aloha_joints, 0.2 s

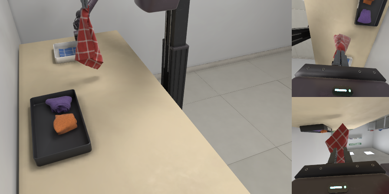R joints 44 57 -84 85 -18 55 33, 435 -117 157, 0 98 -17, -100 0 0, 20. L joints 139 25 -118 106 -70 41 78, 445 85 438, 0 -5 -100, 100 0 0, 2. Torso joints 847. Base. Camera 632 1336 803, -30 -75 -60, -93 37 0
[2.432, 0.444, -2.063, 1.858, -1.218, 0.717, 1.366, 0.02, 0.770, 1.004, -1.470, 1.480, -0.319, 0.953, 0.574, 0.18, 0.847, 0.000, 0.000, 0.000]

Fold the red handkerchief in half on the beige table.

[2.431, 0.445, -2.064, 1.859, -1.217, 0.715, 1.365, 0.03, 0.770, 1.004, -1.471, 1.480, -0.319, 0.953, 0.574, 0.18, 0.847, 0.000, 0.000, 0.000]
